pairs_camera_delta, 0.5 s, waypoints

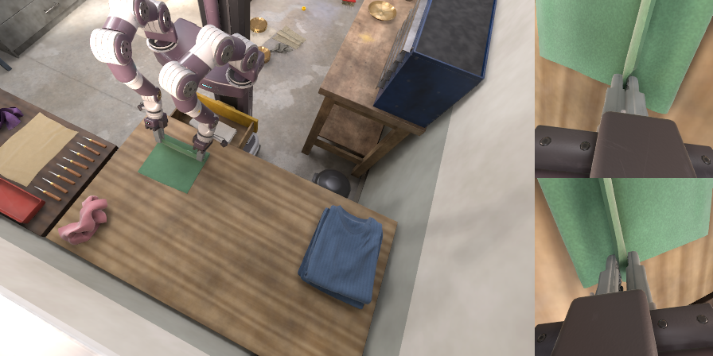R -512 -187 1151, -13 73 67, -33 60 -72, 11. L -315 -96 1136, -34 65 68, 29 -62 73, 5. Base. Camera 1884, 7 -36 -93

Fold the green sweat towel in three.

R: position x=-1 y=+5 z=+13 rotation rx=-1.5 ry=-0.4 rz=+0.0 grip=-4 | L: position x=-1 y=+5 z=+12 rotation rx=-1.2 ry=-0.6 rz=+0.0 grip=-1 | base forward=+0 left=+0 turn_left=+0.0
